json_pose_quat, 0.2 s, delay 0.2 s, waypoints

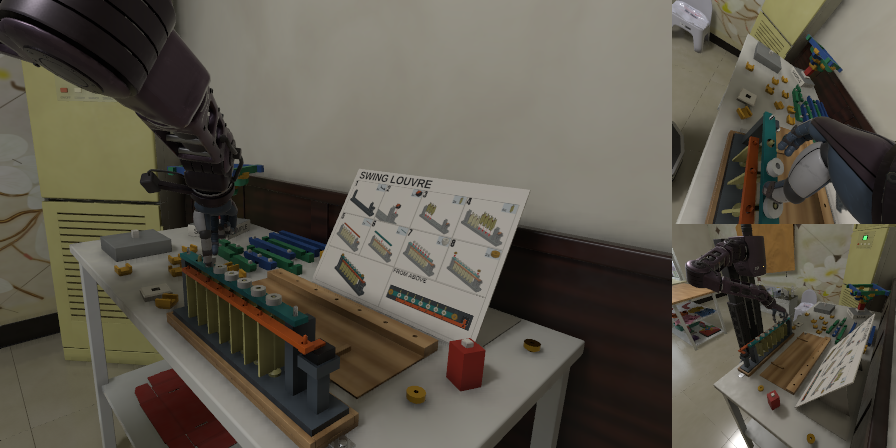R 393 -175 935, -1 0 -100, 50 87 0, 42, tips 13 12 104, 20 67 106, 6 67 105, -8 34 55, -18 33 50. Base. Camera 107 -790 1143, 66 71 -23, 74 -68 2
{"arm": {"position": [0.393, -0.175, 0.935], "rotation": [0.002, -0.260, -0.966, 0.002], "gripper": 0.042, "thumb": [0.013, 0.012, 0.104], "index": [0.020, 0.067, 0.106], "middle": [0.006, 0.067, 0.105], "ring": [-0.008, 0.034, 0.055], "little": [-0.018, 0.033, 0.050]}, "base": [0.000, 0.000, 0.000]}

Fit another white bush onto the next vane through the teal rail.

{"arm": {"position": [0.382, -0.195, 0.943], "rotation": [0.001, -0.264, -0.965, 0.000], "little": [-0.017, 0.033, 0.049]}}
